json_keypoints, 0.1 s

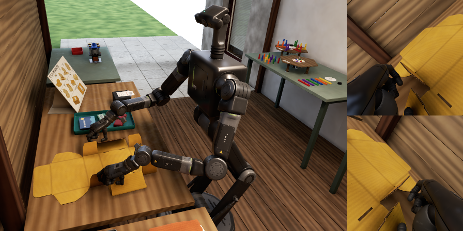R 565 -181 838, 24 9 -97, 92 29 26, 29, tips 15 16 107, 16 78 108, 6 44 75, -10 40 66, -21 39 59. L 551 164 840, 26 -6 -96, -94 21 -26, 30, tips 16 -16 107, 16 -78 108, 6 -43 74, -10 -40 66, -21 -39 60. Base. Camera 656 1136 1728, -33 -81 -48, -94 35 5
{"right": {"points": [536.0, -191.3, 953.8, 542.2, -188.0, 831.5, 587.8, -173.7, 844.2], "thumb": [15.3, 16.1, 106.8], "index": [16.0, 77.6, 107.6], "middle": [6.1, 43.6, 74.7], "ring": [-9.8, 40.1, 66.3], "little": [-21.2, 39.1, 59.3]}, "left": {"points": [520.7, 171.2, 956.1, 527.9, 168.9, 833.8, 574.8, 158.4, 846.9], "thumb": [15.7, -15.6, 107.0], "index": [16.0, -77.6, 107.6], "middle": [6.0, -43.2, 73.8], "ring": [-9.9, -39.9, 65.8], "little": [-20.9, -39.4, 59.5]}, "base": [0.0, 0.0, 0.000]}

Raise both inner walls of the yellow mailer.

{"right": {"points": [535.0, -185.1, 937.7, 541.2, -182.0, 815.4, 587.3, -167.7, 828.2], "thumb": [17.3, 15.1, 106.8], "index": [15.4, 77.4, 107.7], "middle": [6.3, 43.6, 75.1], "ring": [-9.7, 40.2, 66.8], "little": [-20.9, 39.1, 59.1]}, "left": {"points": [520.5, 164.7, 940.0, 528.2, 162.3, 817.8, 574.4, 152.1, 830.8], "thumb": [17.3, -16.5, 107.1], "index": [15.6, -77.4, 107.8], "middle": [6.0, -43.2, 74.6], "ring": [-10.0, -39.9, 66.3], "little": [-20.5, -39.4, 59.7]}}
